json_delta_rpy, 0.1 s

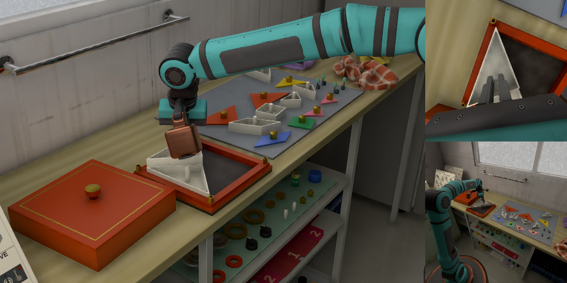R 721 150 877, 11 -18 -98, -84 -54 0, 11. Base. Camera -25 1103 1507, 51 -73 -46, -82 -57 1

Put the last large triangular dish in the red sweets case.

{"arm": {"position": {"x": -0.3, "y": 0.1, "z": -2.5}, "grip": 0.00}}
